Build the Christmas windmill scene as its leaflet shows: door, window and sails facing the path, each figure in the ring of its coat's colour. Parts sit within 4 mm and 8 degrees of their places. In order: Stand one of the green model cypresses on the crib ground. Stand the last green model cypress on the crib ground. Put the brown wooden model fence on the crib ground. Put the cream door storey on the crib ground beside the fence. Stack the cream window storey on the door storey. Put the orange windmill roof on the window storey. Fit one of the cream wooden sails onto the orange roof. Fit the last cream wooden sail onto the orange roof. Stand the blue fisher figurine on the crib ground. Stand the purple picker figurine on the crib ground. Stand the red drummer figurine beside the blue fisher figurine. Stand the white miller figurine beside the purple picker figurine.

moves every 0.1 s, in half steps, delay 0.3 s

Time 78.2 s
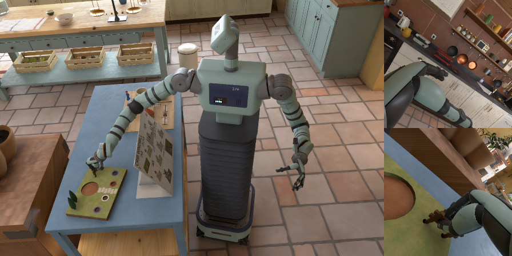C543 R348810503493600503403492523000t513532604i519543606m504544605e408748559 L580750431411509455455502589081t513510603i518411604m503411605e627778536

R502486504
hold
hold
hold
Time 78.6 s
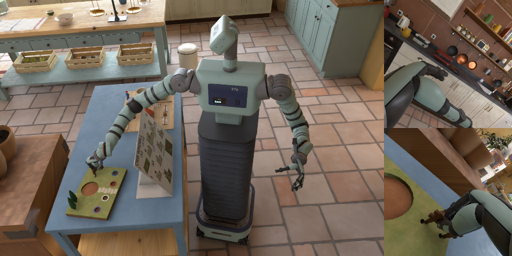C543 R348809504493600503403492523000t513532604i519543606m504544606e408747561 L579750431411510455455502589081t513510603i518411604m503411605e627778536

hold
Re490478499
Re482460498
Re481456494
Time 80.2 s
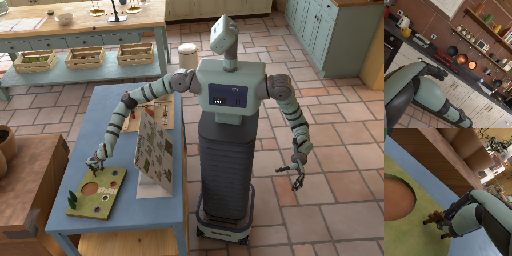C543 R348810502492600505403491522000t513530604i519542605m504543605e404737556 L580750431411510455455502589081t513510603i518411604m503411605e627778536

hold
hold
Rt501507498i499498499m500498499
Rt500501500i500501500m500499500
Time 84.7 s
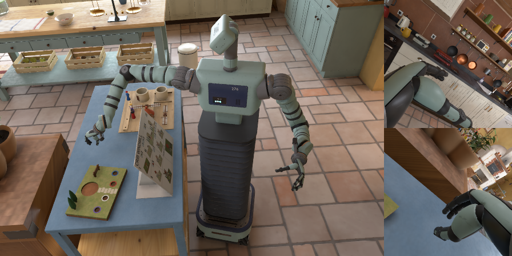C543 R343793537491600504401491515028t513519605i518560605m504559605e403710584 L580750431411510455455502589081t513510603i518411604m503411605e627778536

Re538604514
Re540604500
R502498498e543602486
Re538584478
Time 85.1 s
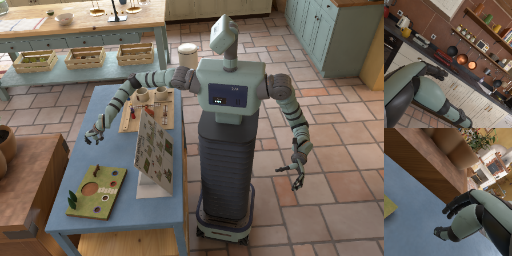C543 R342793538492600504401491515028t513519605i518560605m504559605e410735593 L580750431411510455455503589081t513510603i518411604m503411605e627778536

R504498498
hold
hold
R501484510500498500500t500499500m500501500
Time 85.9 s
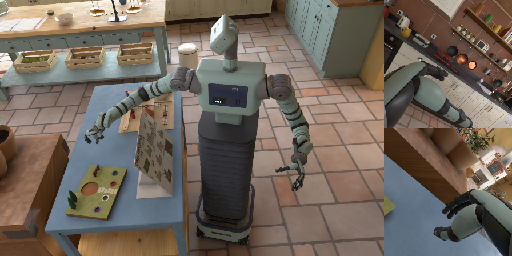C543 R342790541491600504401491514029t513519604i518560605m504560605e418750593 L580750431411510455455502589081t513510603i518411604m503411605e627778536

R501452592501502506500m500501500
R503460598501502506500
R506468600501504506500
R508478600501506506500
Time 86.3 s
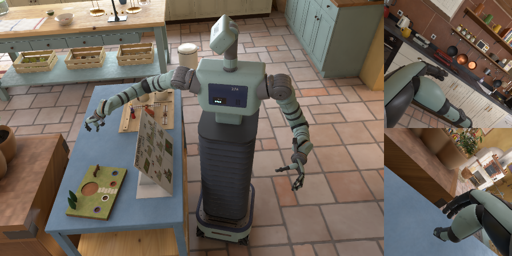C543 R342780558488599504402488514030t513518604i518561605m504560605e423744607 L580750431411509455455503589081t513510603i518411604m503411605e627778536

R510486602503508506500t500499500i500501500
R512492603503512508500
R516500601501516508500
R519506599501520508500e554520523
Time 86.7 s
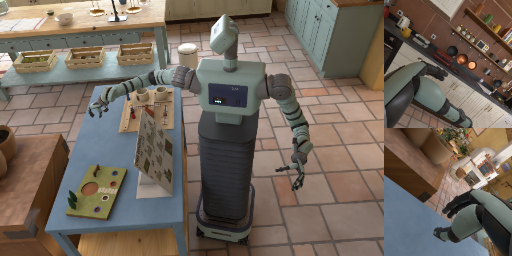C543 R343775581484599505403483517031t513518604i518561605m504561606e433741619 L580750431411509455455503589081t513510603i518411604m503411605e627778536

R521510598503524508500e553534511
R527516596505530508500
R529520592505534508500t500499500m500501500
R530522584505534508500
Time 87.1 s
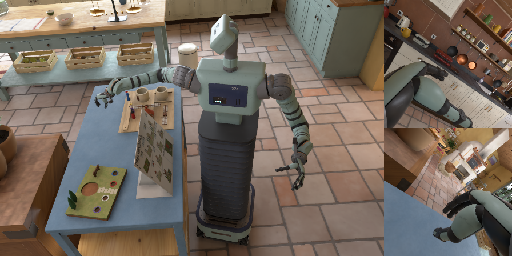C543 R347776602479598507407478529032t513517604i518562605m504561606e443743624 L580750432411509455455503589081t513510603i518411604m503411605e627778536

R533522575505536506500
R535522567505536506500
R534522563505536506500i500501500
R534524559504536504500
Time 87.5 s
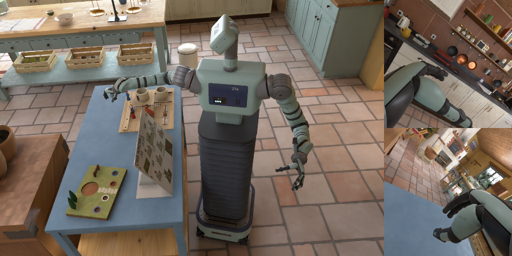C543 R354781625477596516420472554033t512517604i518562605m504562606e455750625 L580750432411509455455503589081t513510603i518411604m503411605e627778536

R536524557504536504500e515520489
R539522554504536504500
R541522552506536503500
R545522550506536501500
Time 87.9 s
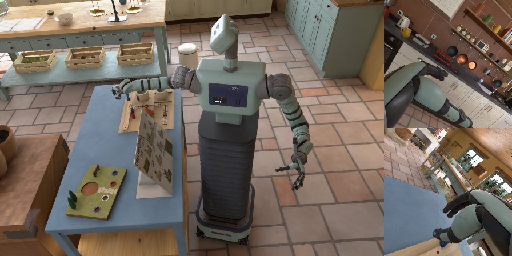C543 R362787639479595525439468572033t512517604i518562605m504562606e460756623 L580750432411509455455503589081t513510603i518411604m503411605e627778536

R549524550504536502500
R557524551506536501500
R563524550506536501500e519516488
R567524546506532501500e525512492
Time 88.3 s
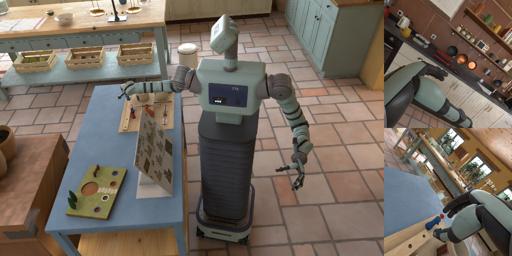C543 R371792650485594532459465584034t512517604i518563605m504562606e462760620 L580750432411509455455503589081t513510603i518411604m503411605e627778536

R568522542506528501500e529512493
R555518529504520502500
R536512517502512500500
R519504506
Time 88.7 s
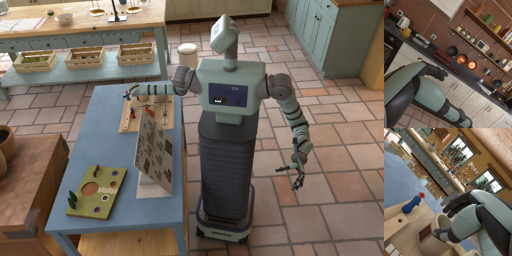C543 R388799663493592539484460590034t512517604i518563605m504562606e469764617 L580750432411509455455503589081t513510603i518411604m503411605e627778536

hold
hold
hold
hold
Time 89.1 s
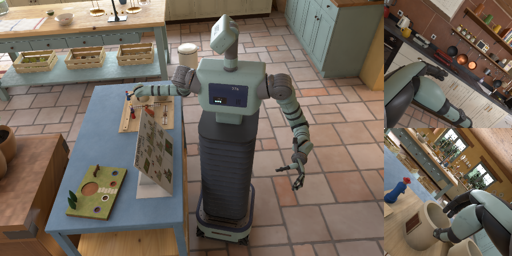C543 R393801666495592540489460591034t512517604i518563605m504562606e472765616 L580750432411509455455502589081t513510603i518411604m503411605e627778536

hold
R497498494
hold
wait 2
R500508498
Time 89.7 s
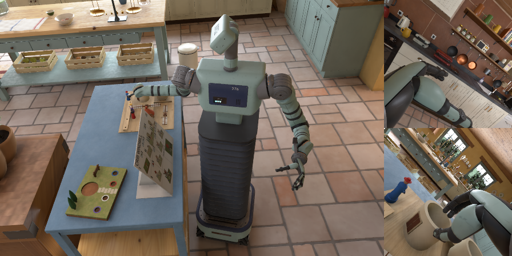C543 R393801665495592540489460591034t512517604i518563605m504562606e472765616 L580750432411509455455503589081t513510603i518411604m503411605e627778536

R500520500
R500530500
R500534498
R500528496
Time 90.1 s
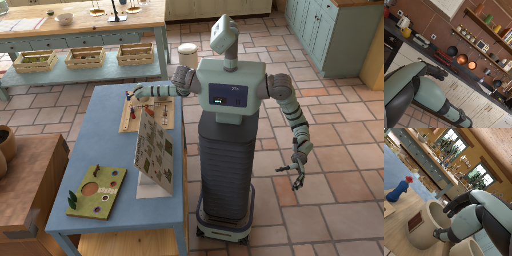C543 R393803665495592540489460591034t512517604i518563605m504562606e472766616 L580750432411509455455503589081t513510603i518411604m503411605e627778536

R500518496
R502508498
hold
hold
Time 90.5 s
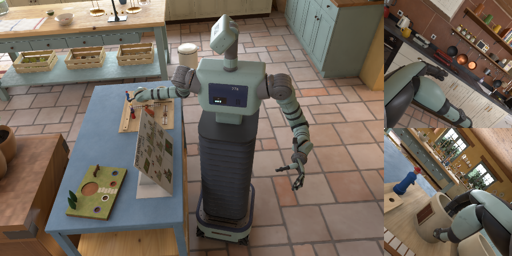C543 R393811665495592540489460591034t512517604i518563605m504562606e470767614 L580750432411509455455503589081t513510603i518411604m503411605e627778536

R500496498t500503500i500497500m500497500
Rt500505500i500494500m500494500
hold
Rt500505500i500494500m500494500
Rt500504500i500494500m500494500
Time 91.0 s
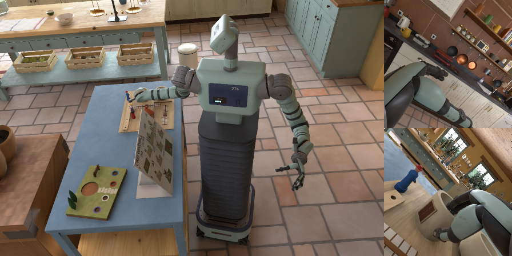C543 R393811665495592540489460591031t513518604i518561606m504561606e470767614 L580750432411509455455503589081t513510603i518411604m503411605e627778536

Rt500504500i500494500m500494500
Rt500504500i500494500m500494500
Rt500504500i500494500m500494500
Rt500504500i500494500m500494500
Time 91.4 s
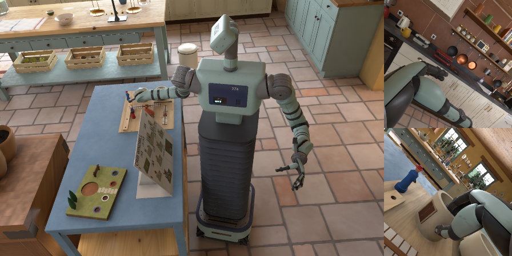C543 R393811665495592540489460591018t513523604i518554606m504553606e470767614 L580750432411509455455503589081t513510603i518411604m503411605e627778536

Rt500505500i500498499m500499499
Rt500505500
Rt500503499i499496499m500497499
Rt501506498i499493499m500495499
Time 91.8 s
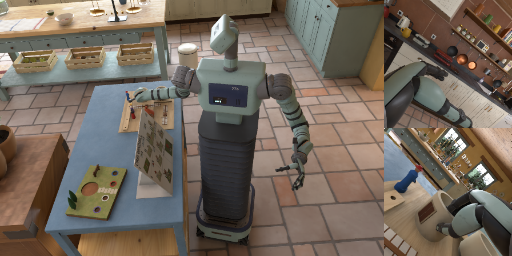C543 R393811666495592540489460591008t513528605i518548606m504548606e470767614 L580750432411509455455503589081t513510603i518411604m503411605e627778536

Rt501509496i499490497m500493498
Rt501510496
hold
Rm500496498
Ri500494498
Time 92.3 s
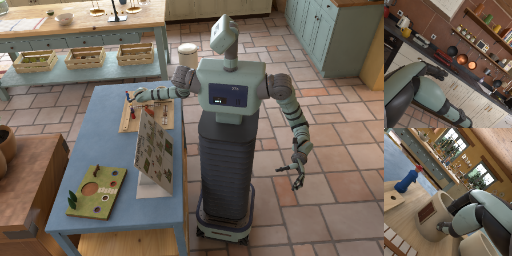C543 R393811665495592540489460591006t513528604i518547606m504547606e470767614 L580750432411509455455503589081t513510603i518411604m503411605e627778536

hold
R500494498
R498480496
R495462494
R485444485502502500500e490496505
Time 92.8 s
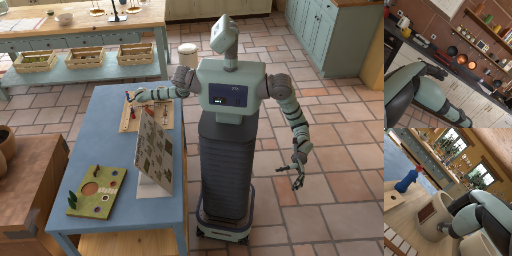C543 R393811665495592540489460591005t512528604i518546605m503546606e470767614 L580750432411509455455503589081t513510603i518411604m503411605e627778536

R469428471e474498498
R456424458e459504488
R451428448e448506479
R450438444500502500500e443508473
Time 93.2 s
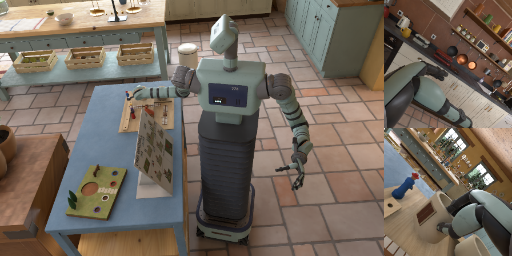C543 R391804664495592540489460591006t512528604i518546605m503546606e470766615 L580750432411509455455503589081t513510603i518411604m503411605e627778536

R455446446e445506473
R466460457502502500500
R479472470
R491484485
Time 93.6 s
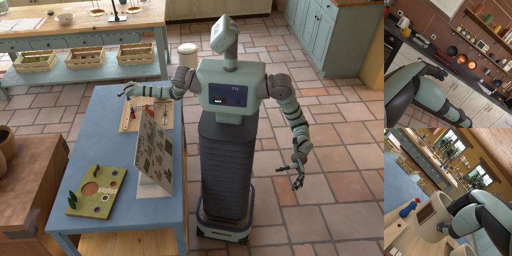C543 R379788652495592539490460591006t512528604i518546605m503546606e456768609 L580750431411509455455503589081t513510603i518411604m503411605e627778536

R499492494
hold
hold
hold
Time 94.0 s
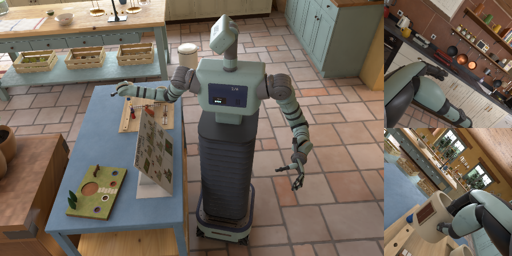C543 R375784647496592540491460591006t512528604i518546605m503546606e452768607 L580750431411510455455503589081t513510603i518411604m503411605e627778536

hold
B498498505
B494494518
B489488535
B484483549
